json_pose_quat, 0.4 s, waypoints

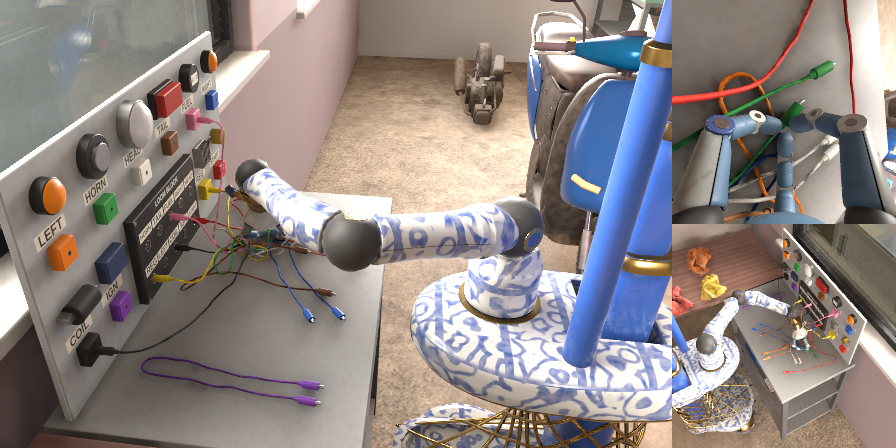R 577 -192 7, 5 -54 -84, -82 -50 27, 11, tips 0 -12 133, 14 7 133, -10 8 132. Base. Camera 264 972 742, 11 -85 -51, -99 -13 1
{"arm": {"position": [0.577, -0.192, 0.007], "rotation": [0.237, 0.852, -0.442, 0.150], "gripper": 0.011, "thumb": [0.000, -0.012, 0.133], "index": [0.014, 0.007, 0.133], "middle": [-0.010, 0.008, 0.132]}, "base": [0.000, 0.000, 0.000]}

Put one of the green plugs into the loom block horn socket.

{"arm": {"position": [0.576, -0.192, 0.000], "rotation": [0.235, 0.852, -0.443, 0.148], "gripper": 0.008, "thumb": [0.000, -0.013, 0.133], "index": [0.013, 0.008, 0.132], "middle": [-0.005, 0.003, 0.133]}}
